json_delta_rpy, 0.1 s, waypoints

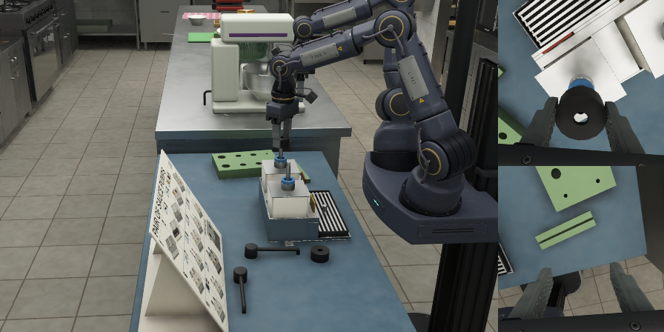R 341 -348 270, 0 0 -100, -17 -98 0, 61. L 439 -68 219, 0 0 -100, 61 79 0, 48. Base. Camera 668 1473 820, -8 -91 -40, -100 8 1

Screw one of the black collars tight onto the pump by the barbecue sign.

{"right": {"position": {"x": -0.1, "y": 0.3, "z": 0.5}, "rotation": {"roll": 0.0, "pitch": -0.2, "yaw": 0.2}}, "left": {"position": {"x": -0.4, "y": -0.1, "z": -30.5}, "rotation": {"roll": -0.1, "pitch": -0.3, "yaw": -0.2}, "grip": 0.31}, "base": {"forward": 0.4, "left": 0.2, "turn_left": 0.0}}
